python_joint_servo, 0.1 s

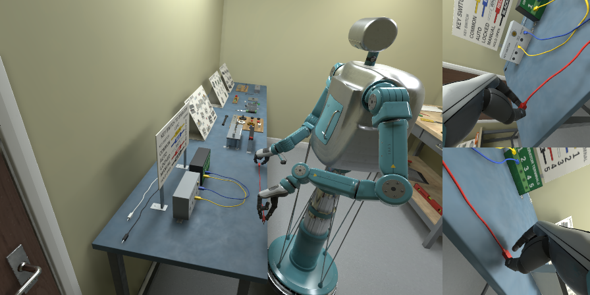R joints 8 12 -53 88 -34 -78 54, 371 -146 25, 5 -42 -90, 100 -3 7, 9, tips 15 30 125, 16 65 125, 6 43 74. L joints -7 45 -25 111 -9 -62 38, 381 382 101, 7 42 -90, -100 2 -7, 1, tips 14 -35 124, 16 -56 126, 7 -44 65. Torso joints 520. Base. Camera 520 1096 770, 6 -88 -48, -99 -11 8
right.servo_j([0.144, 0.215, -0.928, 1.529, -0.599, -1.356, 0.944])
right.gripper.move(0.009)
right.move_thumb(0.015, 0.030, 0.125)
right.move_index(0.016, 0.065, 0.125)
right.move_middle(0.006, 0.043, 0.074)
left.servo_j([-0.113, 0.792, -0.431, 1.936, -0.154, -1.078, 0.668])
left.gripper.move(0.001)
left.move_thumb(0.014, -0.035, 0.124)
left.move_index(0.016, -0.056, 0.126)
left.move_middle(0.007, -0.044, 0.065)
torso.move(0.520)
base.move(0.000, 0.000, 0.000)

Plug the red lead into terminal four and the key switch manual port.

right.servo_j([0.145, 0.207, -0.930, 1.492, -0.607, -1.329, 0.964])
right.gripper.move(0.010)
right.move_thumb(0.016, 0.030, 0.125)
right.move_index(0.015, 0.064, 0.125)
left.servo_j([-0.113, 0.792, -0.431, 1.935, -0.153, -1.076, 0.668])
left.gripper.move(0.000)
left.move_thumb(0.016, -0.042, 0.122)
left.move_index(0.017, -0.049, 0.124)
left.move_middle(0.007, -0.044, 0.064)
